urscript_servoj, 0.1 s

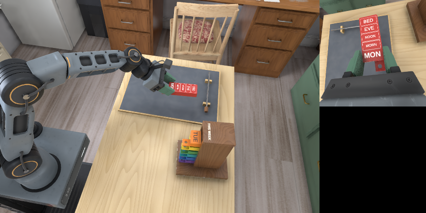R joints -47 19 95 -57 40 -99, 521 342 136, 77 4 -63, 5 -100 0, 45. Torso joints 362. Base. Camera 567 -211 809, -8 56 -83, 99 17 1
servoj([-0.8157, 0.3374, 1.6557, -0.9964, 0.6921, -1.7224])
rq_move(132)
set_torso([0.362])
set_base([0.000, 0.000, 0.0000])

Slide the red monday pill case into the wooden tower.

servoj([-0.7518, 0.2112, 1.7247, -0.9223, 0.6810, -1.8492])
rq_move(149)
